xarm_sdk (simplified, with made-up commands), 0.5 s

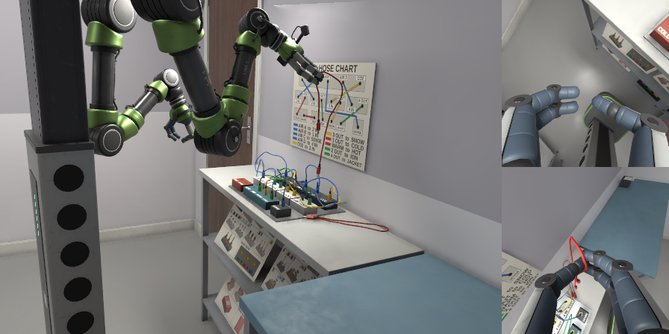R 535 -206 1320, 30 -73 -62, -92 -38 0, 0, tips 0 -3 145, 12 2 146, -12 2 147. L 359 342 1057, 11 33 -94, 48 -84 -24, 16, tips 0 17 130, 12 -16 131, -12 -16 130. Base. Camera -262 -1037 1334, 55 80 -24, 83 -56 3
right.set_servo_cartesian([534.8, -206.2, 1320.5, -180.0, -51.7, -67.6])
right.set_gripper_position(0)
right.move_thumb(0.0, -3.2, 145.1)
right.move_index(11.5, 2.2, 146.5)
right.move_middle(-11.5, 1.8, 147.1)
left.set_servo_cartesian([358.7, 341.7, 1057.4, -165.6, -14.4, 26.3])
left.set_gripper_position(108)
left.move_thumb(0.0, 17.1, 129.8)
left.move_index(11.5, -16.0, 130.7)
left.move_middle(-11.5, -16.1, 130.5)
base.move(0.0, 0.0, 0.0)

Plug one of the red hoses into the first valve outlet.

right.set_servo_cartesian([540.2, -200.2, 1371.7, -180.2, -58.0, -67.3])
right.move_thumb(0.0, 9.8, 138.4)
right.move_index(11.5, -8.1, 141.5)
right.move_middle(-11.5, -9.6, 141.8)
left.set_servo_cartesian([358.6, 341.8, 1057.4, -165.6, -14.4, 26.3])
left.set_gripper_position(109)
left.move_thumb(0.0, 17.6, 130.0)
left.move_index(11.5, -15.5, 131.1)
left.move_middle(-11.5, -15.3, 130.9)
base.move(0.0, 0.2, 0.0)
